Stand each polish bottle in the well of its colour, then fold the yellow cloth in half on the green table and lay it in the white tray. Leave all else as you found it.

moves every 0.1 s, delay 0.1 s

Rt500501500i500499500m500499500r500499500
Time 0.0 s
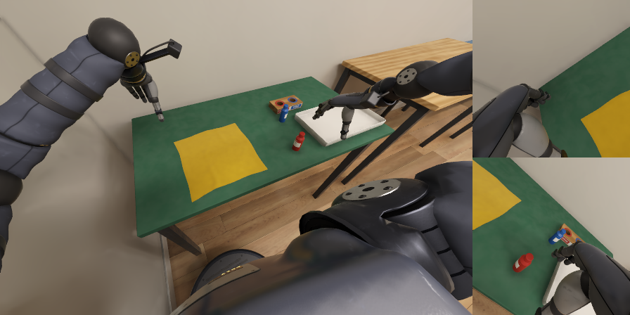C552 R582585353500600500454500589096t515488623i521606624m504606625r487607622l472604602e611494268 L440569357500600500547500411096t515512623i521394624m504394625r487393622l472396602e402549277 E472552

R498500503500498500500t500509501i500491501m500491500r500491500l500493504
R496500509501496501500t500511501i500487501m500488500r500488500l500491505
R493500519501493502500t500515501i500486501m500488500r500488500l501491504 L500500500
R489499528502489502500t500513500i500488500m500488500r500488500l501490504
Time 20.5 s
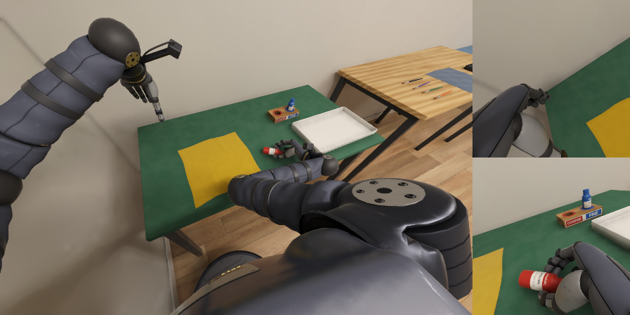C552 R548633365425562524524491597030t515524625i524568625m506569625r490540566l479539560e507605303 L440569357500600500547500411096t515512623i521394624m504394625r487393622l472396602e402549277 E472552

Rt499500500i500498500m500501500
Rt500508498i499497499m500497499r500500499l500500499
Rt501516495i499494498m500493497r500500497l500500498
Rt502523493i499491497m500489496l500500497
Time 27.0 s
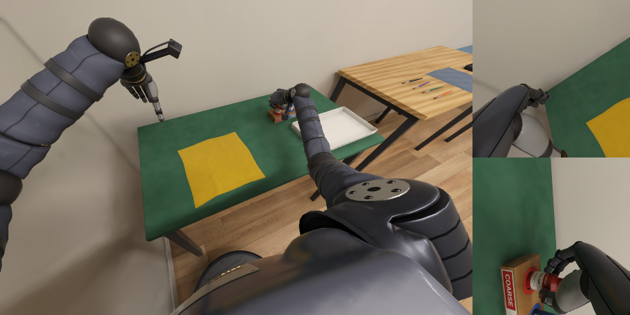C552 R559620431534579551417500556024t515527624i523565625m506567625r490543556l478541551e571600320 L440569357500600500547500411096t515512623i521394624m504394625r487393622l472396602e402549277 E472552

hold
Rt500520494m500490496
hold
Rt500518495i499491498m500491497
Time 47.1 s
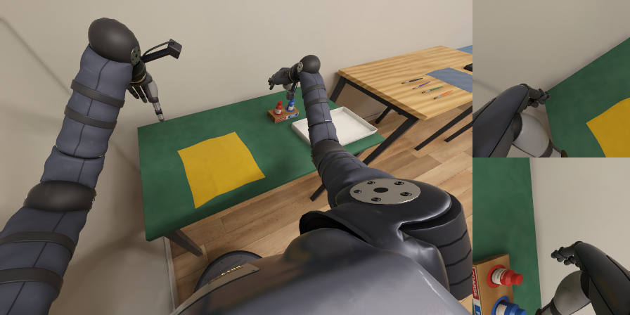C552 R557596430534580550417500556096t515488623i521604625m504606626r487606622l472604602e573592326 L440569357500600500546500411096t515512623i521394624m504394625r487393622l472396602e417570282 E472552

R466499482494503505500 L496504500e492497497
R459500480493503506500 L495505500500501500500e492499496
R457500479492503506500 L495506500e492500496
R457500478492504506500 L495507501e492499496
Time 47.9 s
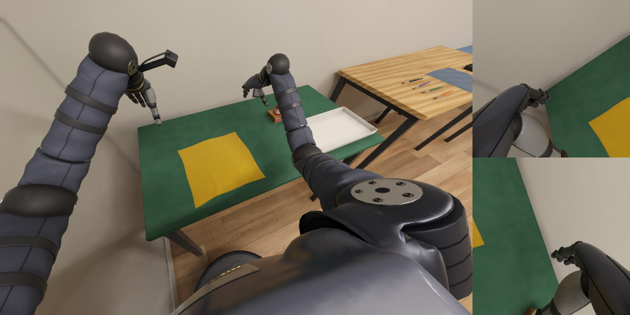C552 R522597412522593528423499564096t515488623i521604625m504606626r487606622l472604602e559596327 L436574358500600500546500411096t515512623i521394624m504394625r487393622l472396602e410568279 E472552

R457501479492504507500 L495506501e493498496
R457501478492503507500 L496506501e493498496
R457500478492503507500 L496505501e493498496
R457500478492503506500 L495505500500501500500e493498496
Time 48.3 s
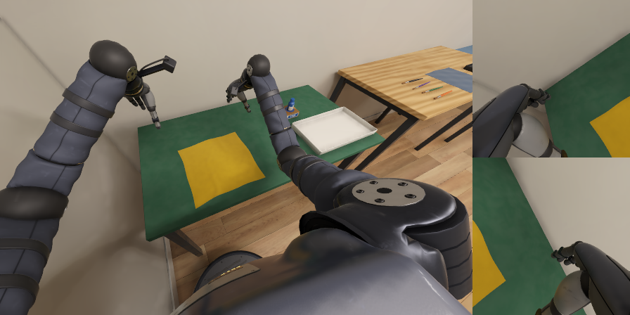C552 R502598403513598516427499568096t515488623i521604625m504606626r487606622l472604602e547598326 L434577358500600500545500411096t515512623i521394624m504394625r487393622l472396602e407567277 E472552

R457501479492503506500 L495506500e493498496
R460501480492503506500e479500497 L496506500e493497496
R464501482493503506500 L496505501e494497497
R474501487495503504500 L498503501e495497497
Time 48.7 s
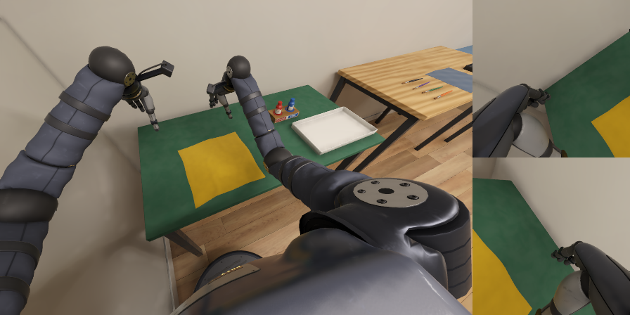C552 R484598393505600503430501572096t515488623i521604625m504606626r487606622l472604602e536598325 L432579358500600500544500410096t515512623i521394624m504394625r487393622l472396602e404566275 E472552

R483501491497502503500e482501493 L499502500e495496498
R492500495e488502494 L499501500e497497498
R498500498
hold
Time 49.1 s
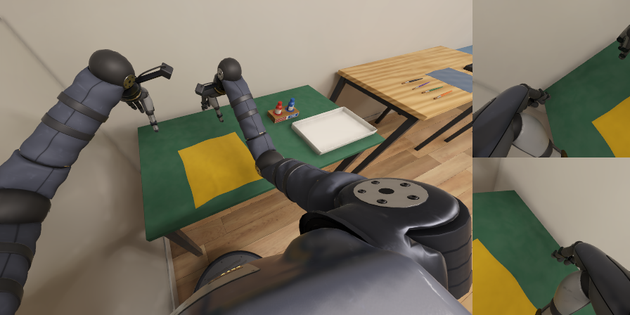C552 R477598390501600500432501573096t515488623i521604625m504606626r487606622l472604602e529599322 L432580359500600500544500410096t515512623i521394624m504394625r487393622l472396602e402565275 E472552

hold
hold
hold
E495498
E476491
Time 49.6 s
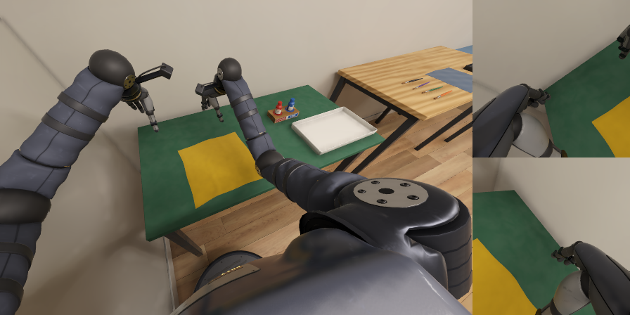C552 R477598390501600500432501573096t515488623i521604625m504606626r487606622l472604602e529599322 L431580359500600500544500410096t515512623i521394624m504394625r487393622l472396602e402565274 E472552

E445480
E412467
E385457
E369451
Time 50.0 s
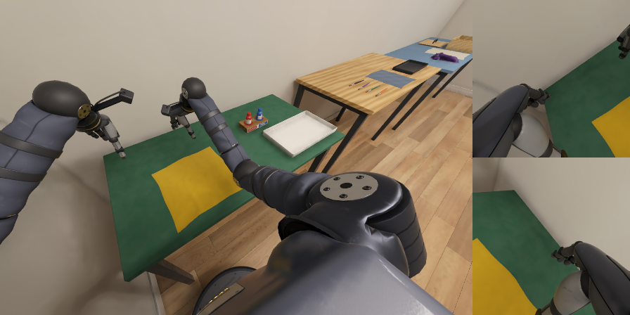C547 R438600377501600500416501554096t515488623i521604625m504606626r487606622l472604602e505601325 L401582335500600500565500424096t515512623i521394624m504394625r487393622l472396602e394567246 E457547

E367450
E380455
E407465
E443479
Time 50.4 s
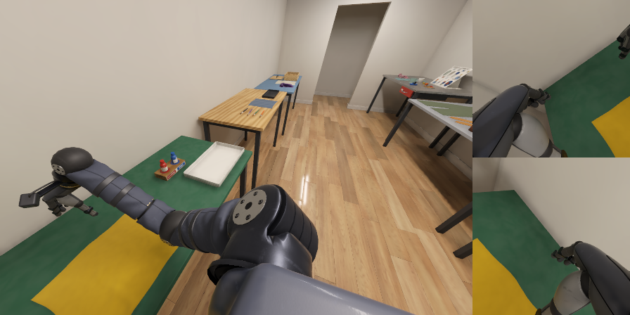C535 R369605318501600500400501501096t515488623i521604625m504606626r487606622l472604602e454606309 L360587264500600500596500470096t515512623i521394624m504394625r487393622l472396602e401571184 E425535

hold
hold
hold
hold
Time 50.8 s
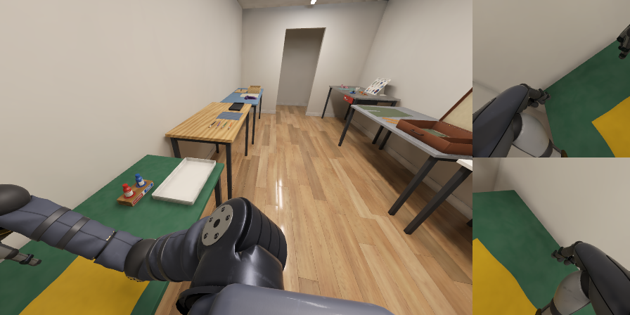C532 R357606298501600500401501487096t515488623i521604625m504606626r487606622l472604602e442607301 L356588243500600500599500484096t515512623i521394624m504394625r487393622l472396602e408572170 E417532

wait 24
E503501
E520506
E549516
E583527
E613537
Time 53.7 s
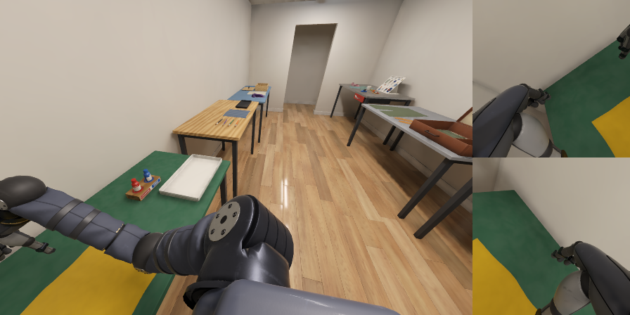C533 R363606309501600500400501495096t515488623i521604625m504606626r487606622l472604602e448606306 L358588254500600500597500477096t515512623i521394624m504394625r487393622l472396602e404572177 E421533

E634543
E642546
E637545
E620539
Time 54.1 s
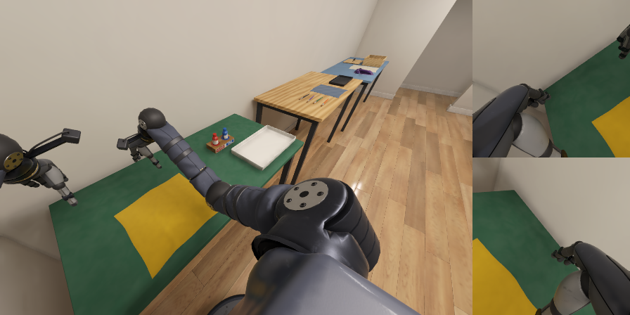C543 R425602370501600500411501546096t515488623i521604625m504606626r487606622l472604602e497602324 L393584325500600500572500430096t515512623i521394624m504394625r487393622l472396602e393568236 E452543

E592530
E556518
hold
hold
